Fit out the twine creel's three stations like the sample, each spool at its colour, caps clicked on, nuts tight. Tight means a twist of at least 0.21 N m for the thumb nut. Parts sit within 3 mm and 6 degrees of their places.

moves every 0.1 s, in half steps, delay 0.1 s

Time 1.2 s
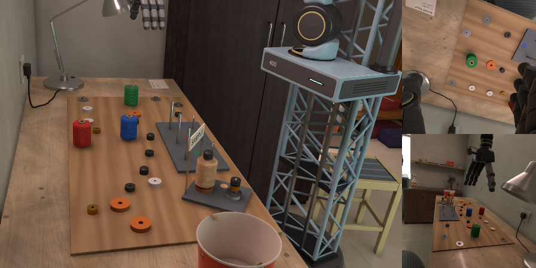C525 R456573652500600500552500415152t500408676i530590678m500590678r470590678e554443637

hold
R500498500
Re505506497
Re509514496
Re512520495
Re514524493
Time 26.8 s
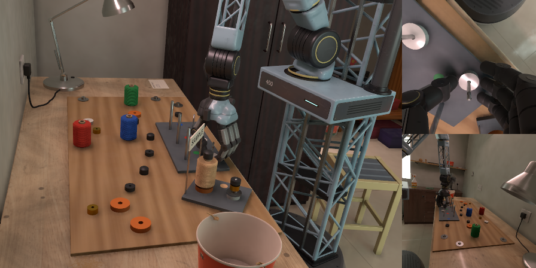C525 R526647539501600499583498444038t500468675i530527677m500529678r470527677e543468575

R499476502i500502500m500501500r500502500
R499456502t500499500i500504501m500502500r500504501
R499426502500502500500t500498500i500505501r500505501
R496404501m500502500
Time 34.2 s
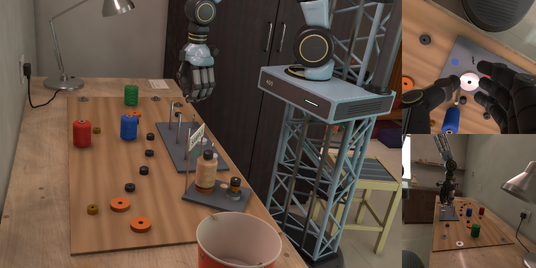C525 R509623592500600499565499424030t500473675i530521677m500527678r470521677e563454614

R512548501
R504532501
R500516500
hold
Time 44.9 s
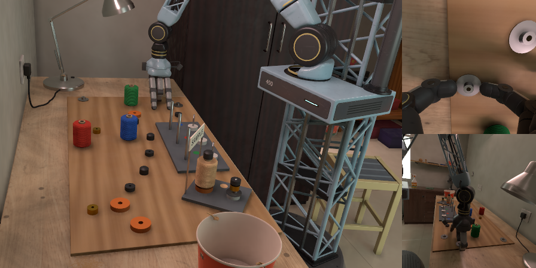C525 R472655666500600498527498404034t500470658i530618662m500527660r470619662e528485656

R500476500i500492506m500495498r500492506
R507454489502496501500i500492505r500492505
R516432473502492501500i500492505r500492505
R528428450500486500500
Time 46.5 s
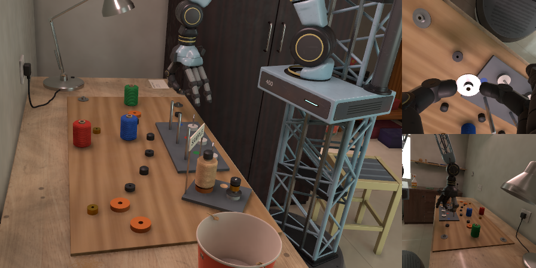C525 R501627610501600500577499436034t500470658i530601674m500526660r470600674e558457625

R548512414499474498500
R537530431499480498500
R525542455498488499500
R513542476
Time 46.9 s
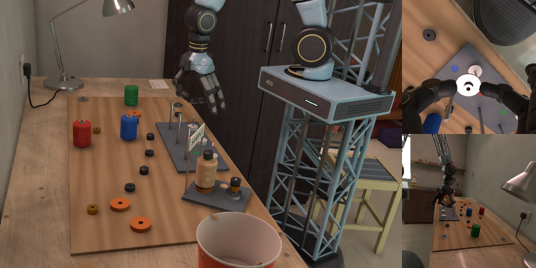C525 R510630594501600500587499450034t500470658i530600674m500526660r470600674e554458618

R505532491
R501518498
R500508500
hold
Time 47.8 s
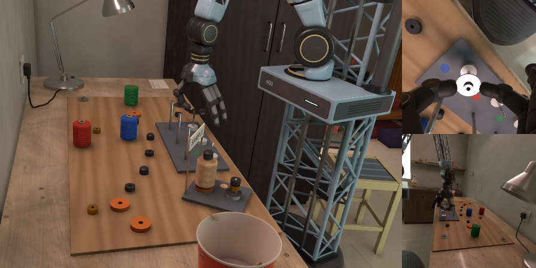C525 R511636592501600499587498451034t500470658i530600674m500526660r470600674e548460616

R500510500
R500510500
R500510500
R500506500
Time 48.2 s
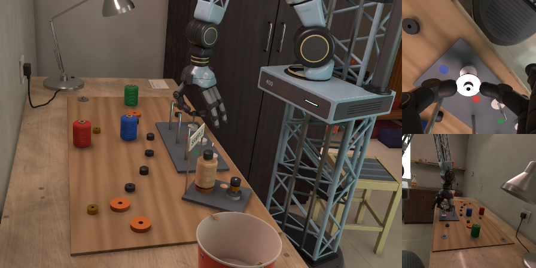C525 R511638592501600499587498451034t500470658i530600674m500526660r470600674e546461616

hold
R500500500
hold
hold
R500510500
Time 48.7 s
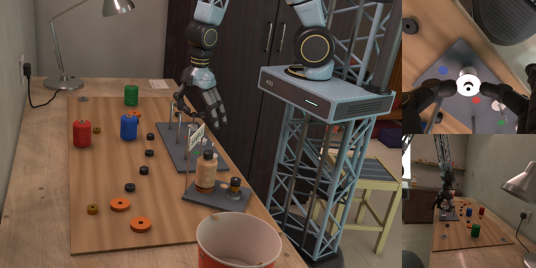C525 R511639592501600499587499451034t500470658i530600674m500526660r470600674e545462615

R500524500
R500534500
R498536499
R500530500
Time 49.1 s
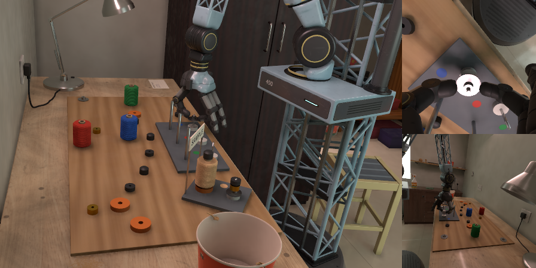C525 R511644592501600499587498451034t500470658i530600674m500526660r470600674e539465612

R500520500m500496498
R500510500t500501499m500498499
R500506500t500499500m500501500
hold
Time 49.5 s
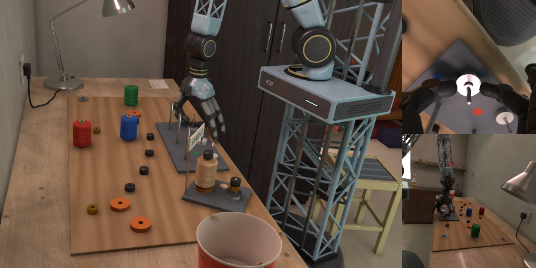C525 R511648592501600499587499451034t500470658i530600674m500527660r470600674e536467610

Rm500501500
Rt500497500i500507496m500503500r500507496
Rt500498500i500515490r500516490
Ri500516490r500516490
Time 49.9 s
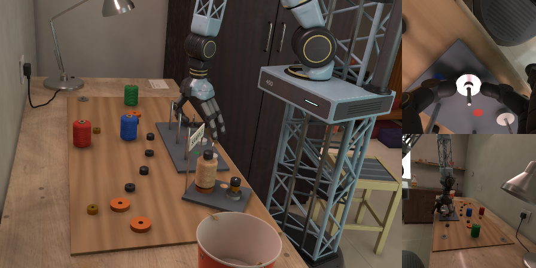C525 R511649592501600499587499451037t500468658i530603672m500528660r470603672e535467610

R500498500i500515489r500515489
R500494500i500511492r500511492
R500484500i500506495r500508494
R502468501r500505496
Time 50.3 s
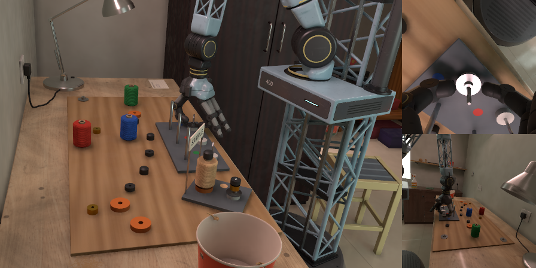C525 R511648592501600499587499451039t500467658i530618662m500530660r470620661e536467610

R500450500t500499500i500505496m500502500
R501438502e564464530
R495442517r500501499
R490458537500502500500i500502498
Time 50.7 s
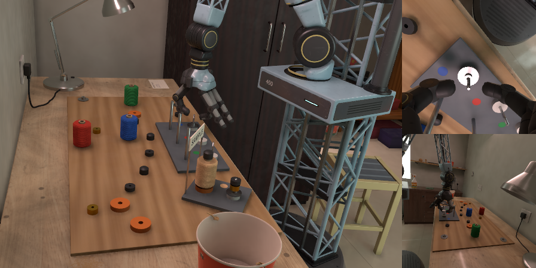C525 R511637592501600499587499451041t500467658i530623659m500531660r470624658e549460616

R481480563500506500500
R475496584500510500500r500502498
R473510598501512498500
R472518602501514498500
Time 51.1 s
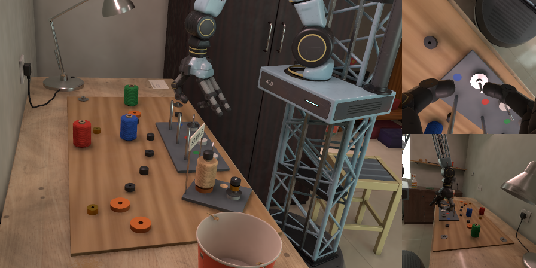C525 R507633606501600499585499447042t500467658i530623659m500532660r470623658e552459626

R471522600500514500500
R473524598501514502500i500503497
R473524598502514501500
R473526598502514501500
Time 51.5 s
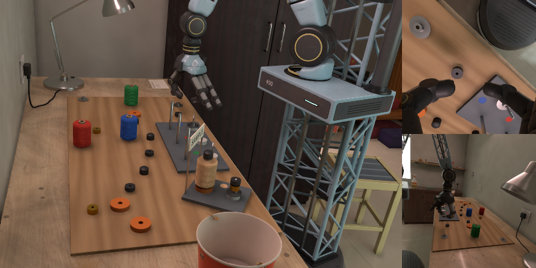C525 R502638627501600499579498439042t500467658i530623659m500532660r470623659e548464639

R475528595502514501500
R477530587502512501500
R480528573502508501500
R484528560502506501500
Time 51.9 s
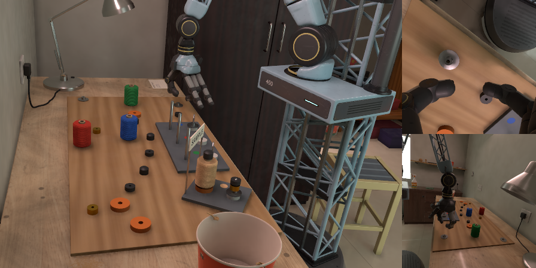C525 R497644646502600499573498432042t500467658i530622659m500532660r470623659e544470650

R489524541
R492520521
R498514508
R499506502
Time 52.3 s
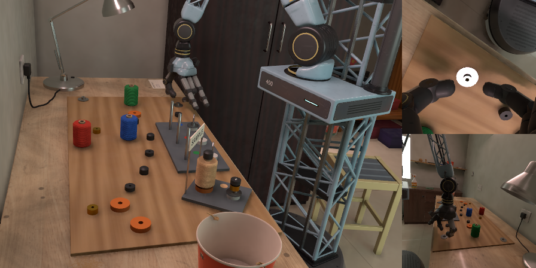C525 R495649654502600499572498431042t500467658i530622659m500532660r470623659e541474654

hold
hold
R500506500
R500514500
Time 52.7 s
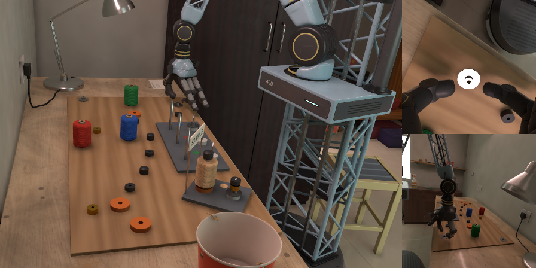C525 R495650654501600499572499431042t500467658i530622659m500532660r470623659e540474654

R500522500
R500522500
R500518500
R500510500t500503500i500502498m500498500r500502498
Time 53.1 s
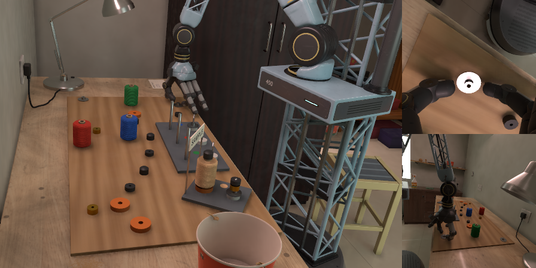C525 R495654654501600499572499431042t500467658i530622659m500532660r470623659e537477654

R500506500t500506500m500495500
Rm500495500
Rm500495500
Rt500503500m500495500
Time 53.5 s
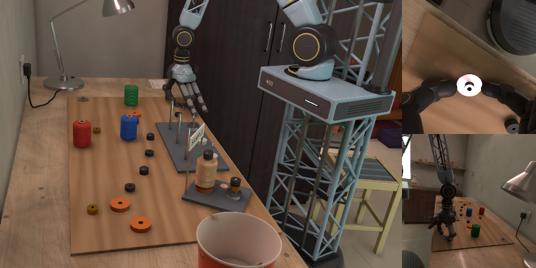C525 R495655654501600500572499431035t500470658i530621660m500528660r470622659e536477654

Rm500495500
Rt500499499m500499499
Rt500500499i500501499m500496498r500500499
Rt500501498i500496503r500496504
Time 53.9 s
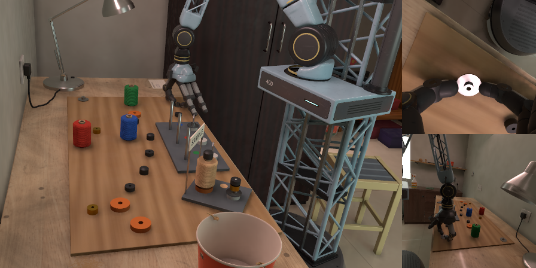C525 R495655654501600500572499431031t500471658i530621660m500525660r470621660e536477654

R500498500t500503499i500494505m500495499r500494505
R501486498i500494504r500494505
R502470494i500497502m500495498r500494505
R507454473t500504499i500498501r500495504
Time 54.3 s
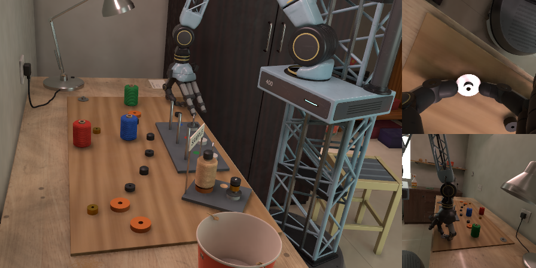C525 R495653654501600499572499431031t500471658i530612667m500525660r470616665e537477654

R515446450500498500500i500501499m500494498
R521450423500494500500r500498501
R527460406498492499500
R530470396498490499500
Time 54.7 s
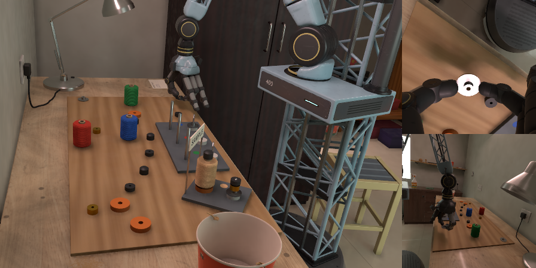C525 R499642639501600499574499433031t500471658i530607671m500525661r470608670e546467644

R530474396498490499500
R531478394500490500500
R529478394500490500500e514478433
R531480394498490499500e517480438
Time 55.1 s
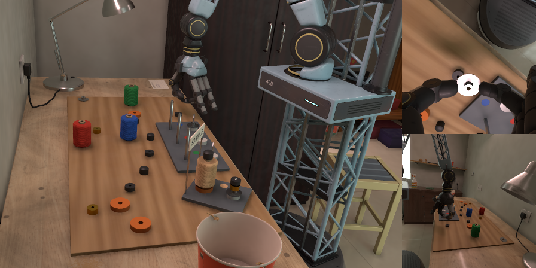C525 R505638620501600500578499438031t500471658i530607671m500525661r470606672e548463633

R531478394498490499500
R530480396498490499500
R529480394498490499500
R529480394498490499500
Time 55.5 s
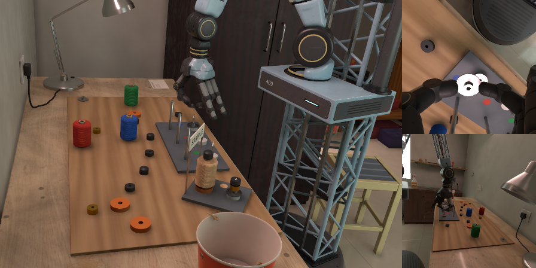C525 R511633595500600500583499444031t500471658i530607671m500525661r470606672e553458617

R530482396499490498500
R530490398499490498500
R526498403498492499500
R522512419498494499500
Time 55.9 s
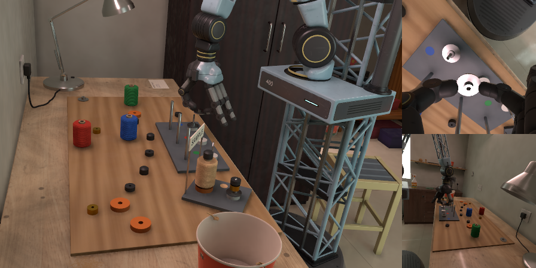C525 R517630574501600500586499450031t500471658i530607671m500525661r470606672e555457607

R516524440498496499500
R509528467
R504524486
R503514497
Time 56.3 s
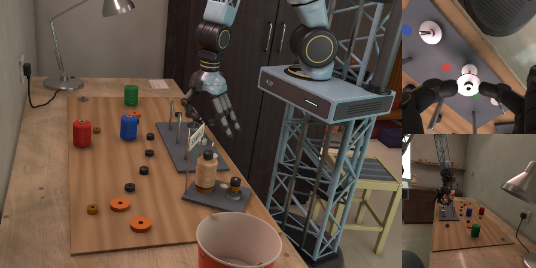C525 R519635566501600500587499451031t500471658i530607671m500525661r470606672e549460600

hold
hold
R499498502
hold
